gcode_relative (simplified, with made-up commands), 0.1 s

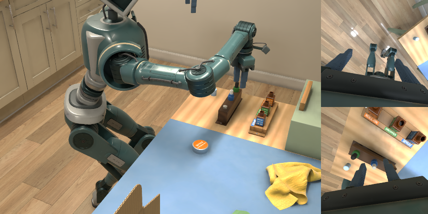R 489 -230 933, 1 -1 -100, 14 -99 1, 45. L 377 177 1101, 0 0 -100, 0 -100 0, 110. Base. Camera -10 -1495 1687, 12 83 -55, 99 -15 0

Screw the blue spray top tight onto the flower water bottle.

T1 G91 G1 X-6.4 Y0.9 Z-3.7 A0.0 B0.1 C4.1 S44.8
